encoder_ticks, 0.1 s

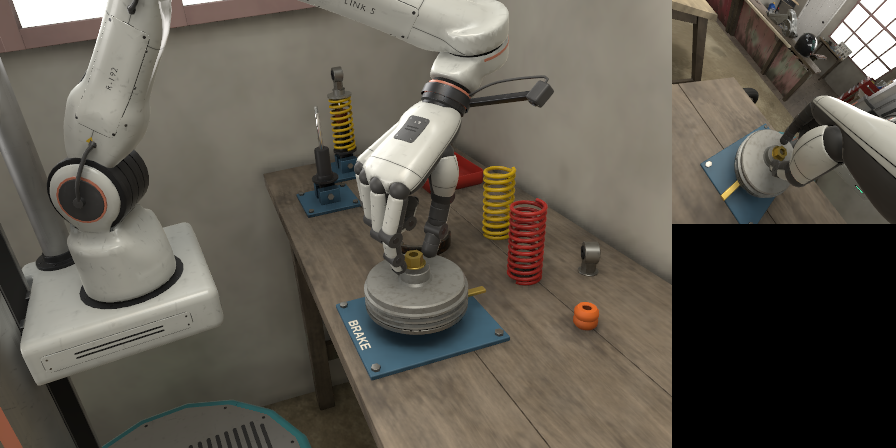R joints 27 24 92 -64 116 103, 436 -310 122, -4 0 -100, -96 -28 4, 20, tips 22 38 177, 22 96 179, 9 62 101, -14 57 91, -31 57 82. Torso joints 427. Base. Camera 138 -856 497, 29 84 -46, 92 -38 -11
2350,2324,3092,1323,3371,3220,20,22,38,177,22,96,179,9,62,101,-14,57,91,-31,57,82,427,0,0,2048

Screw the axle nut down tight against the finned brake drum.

2308,2224,3233,1303,3162,3147,19,22,39,177,21,95,178,9,62,104,-14,57,94,-30,56,82,427,0,0,2048
